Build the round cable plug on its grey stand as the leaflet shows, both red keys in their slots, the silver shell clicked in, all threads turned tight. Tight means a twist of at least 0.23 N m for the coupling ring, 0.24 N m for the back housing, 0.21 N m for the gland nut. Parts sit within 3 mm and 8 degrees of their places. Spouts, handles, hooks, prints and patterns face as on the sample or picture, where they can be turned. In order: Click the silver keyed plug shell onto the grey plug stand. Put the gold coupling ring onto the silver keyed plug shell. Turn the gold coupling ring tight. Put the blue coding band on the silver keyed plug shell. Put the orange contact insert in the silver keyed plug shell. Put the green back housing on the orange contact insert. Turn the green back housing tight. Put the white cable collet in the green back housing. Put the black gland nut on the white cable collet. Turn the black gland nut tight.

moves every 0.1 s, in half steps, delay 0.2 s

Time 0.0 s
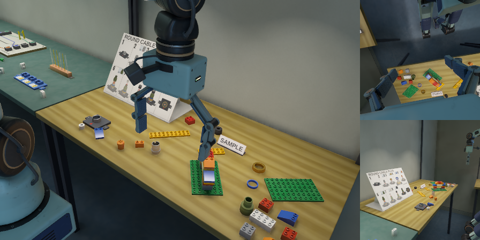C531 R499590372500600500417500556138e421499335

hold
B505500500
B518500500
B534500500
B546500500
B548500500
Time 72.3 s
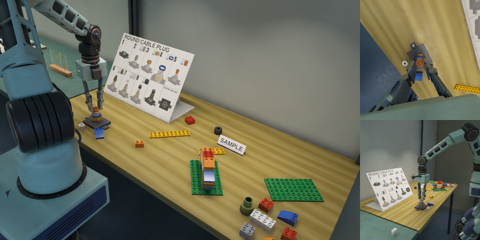C531 R423647509500600501580499561026e397529441

R500504498498500502512
hold
hold
hold
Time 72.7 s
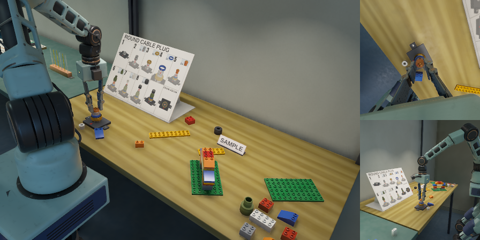C531 R423648509500600500580500561034e397529441

hold
hold
R500484502500490500515
R502464500500478500500
R511444493502464500500
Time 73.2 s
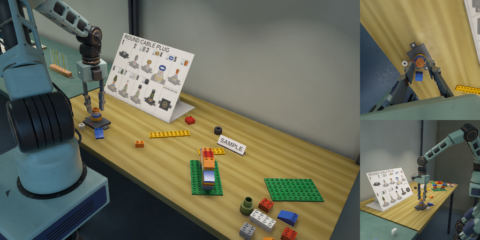C531 R423648509500600500579500561038e398529441

R526434485500454500500
R552436472500450500500
R575444463500450500500
R588458455500450500500
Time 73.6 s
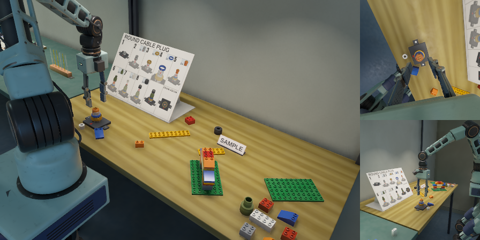C531 R427635507500600500558500581053e404520435

R591470453500450500500
R591474451500448500500e549470476
R591476451500448500500
R591478451500448498500
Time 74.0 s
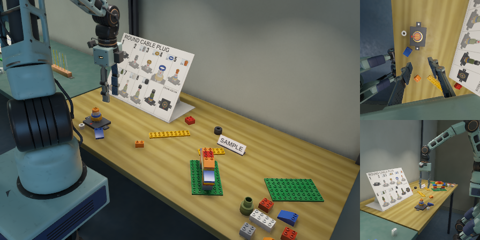C531 R449626496500600501519500598053e417511428

R593478448498448498500
R590480445498450500500
R586482445500450500500
R584482442500450500500
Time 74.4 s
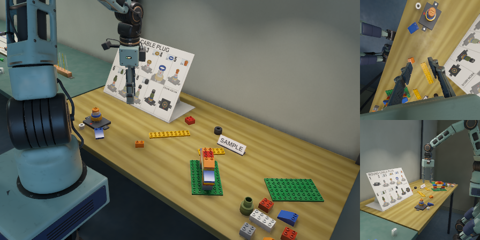C531 R467622487500600500485500599053e428506422

R585482438500450498500
R587484437500448498500
R583486434500448500500
R581486434498448500500
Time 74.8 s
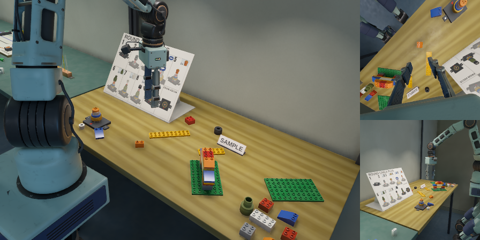C531 R486618474500600501449499586053e437503416

R581488434498450498500
R579494432500450498500
R578500429500448500500
R576504425500448500500e531506496
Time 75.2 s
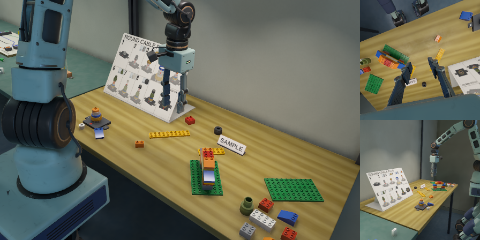C531 R504615459500600500421500561053e445502412

R574510425500448498500
R570516422500448498500
R567522420500450498500
R565528420500450498500
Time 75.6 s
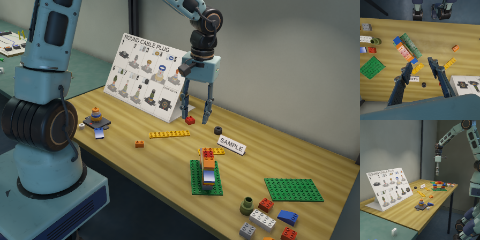C531 R521617443500600501403499526053e453503411

R565530420500448498500
R563530421498448498500
R563530419498448498500
R563534419500448498500
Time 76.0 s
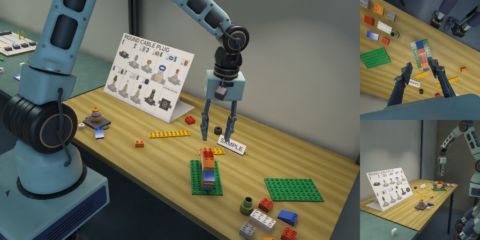C531 R535623426499600500401499488053e464507409

R560538423500450498500
R554548428500450498500
R546558439500448498500
R534564456500448498500
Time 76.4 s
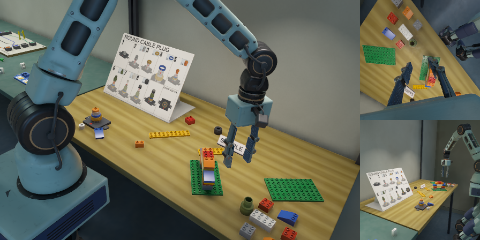C531 R550632407500600500415500448053e478512405

R519562476500450498500e541528491
R507548493500462498500
R502534500500474498500
R500518500500486498500
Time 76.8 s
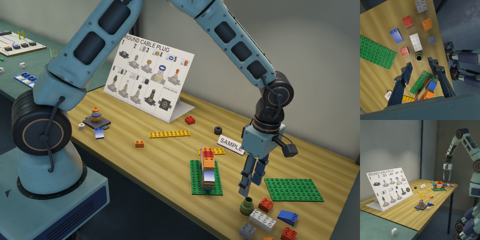C531 R555644401499600500436500423053e488518402

hold
hold
hold
R500510498
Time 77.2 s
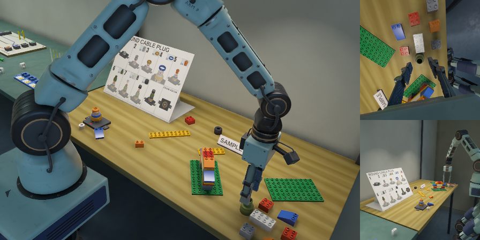C531 R555647401500600500444500417053e489519401

R502522498
R502534498
R502536498
R500536500
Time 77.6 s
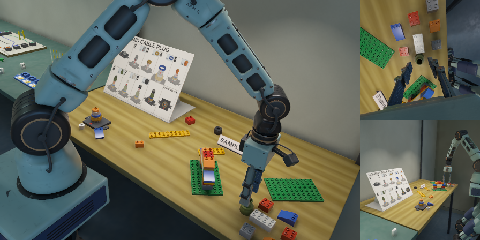C531 R555651401500600500443500418053e492521402

R500532500
R500526500
R500516500
R500508500
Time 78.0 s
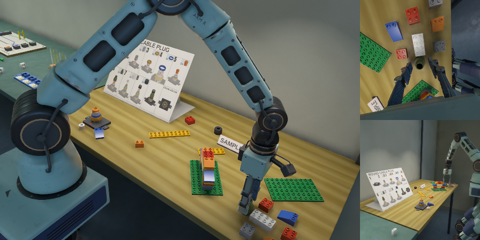C531 R555658401500600500443500418053e495525402

hold
hold
hold
R500500500500500500475
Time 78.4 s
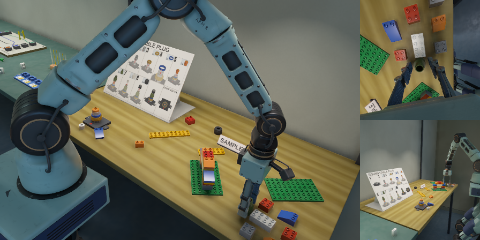C531 R555660401500600500443500418053e496525402

hold
hold
hold
hold
hold
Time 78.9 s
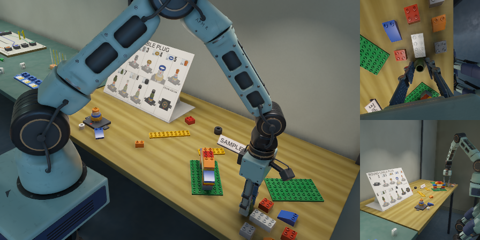C531 R556660401500600500443500418035e496525402

hold
R500500500500500500504
hold
hold
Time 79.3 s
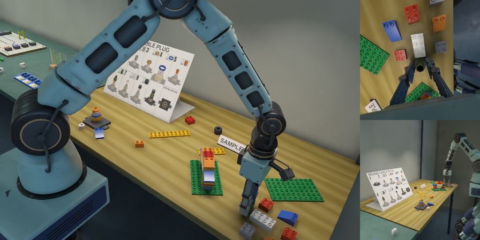C531 R555660401500600500443500418035e496525402

hold
hold
R500484500
R500464500
R498438502
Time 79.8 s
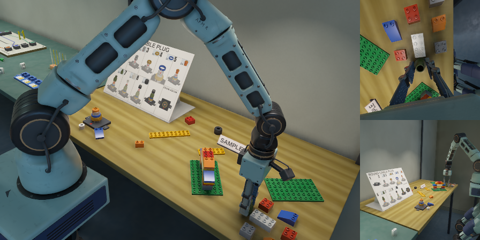C531 R556659401500600500443500418035e495524402

R493420505498498502500
R484410514498492502500e447456503
R472408527500484500500e437452502
R454420542500474500500
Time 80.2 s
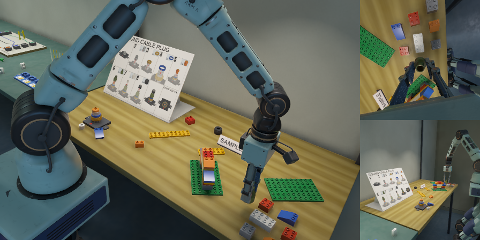C531 R554642402500600500446500416035e486516401

R440434557500464502500
R431456564500462502500
R425472569500460502500
R422480573500460502500
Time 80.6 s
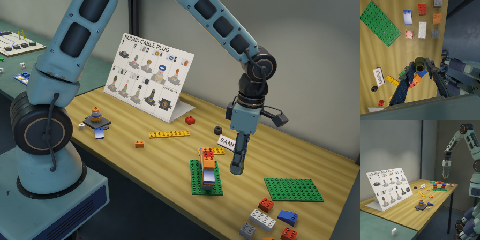C531 R542628413501600500467500406035e471507400

R422484573500460502500
R422486571500462502500
R420490572500462500500
R418494572502460500500
